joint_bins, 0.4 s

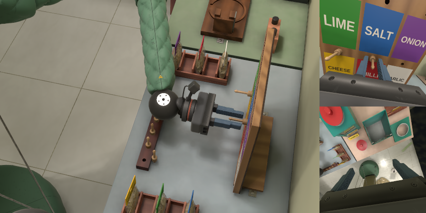R joints 131 50 -108 105 -61 97 -127, 694 -257 1227, 0 0 -100, 0 -100 0, 110. L joints 69 68 -94 123 -25 -69 105, 787 381 890, 98 19 0, 19 -98 0, 27. Torso joints 568. Base. Camera 901 -349 1950, -25 52 -81, 90 43 -1

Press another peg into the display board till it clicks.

128 128 128 128 128 128 128 255 137 133 124 139 151 128 119 62 127 128 128 128
